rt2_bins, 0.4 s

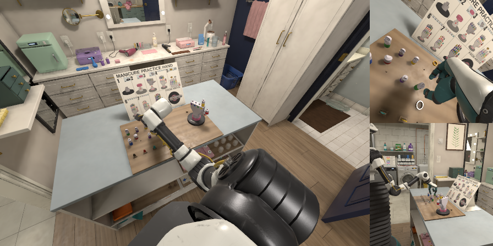R 522 -357 99, 0 -1 -100, 93 -37 0, 15, tips 15 25 124, 15 68 125, 6 43 74, -10 41 66, -21 39 60. Base. Head -48 46. Camera 56 -63 677, 45 -52 -73, -74 -67 2

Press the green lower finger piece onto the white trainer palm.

0 128 129 122 128 129 131 215 128 128 128 128 128 128 128 128 128 128 128 128 128 128 128 128 128 128 128 128
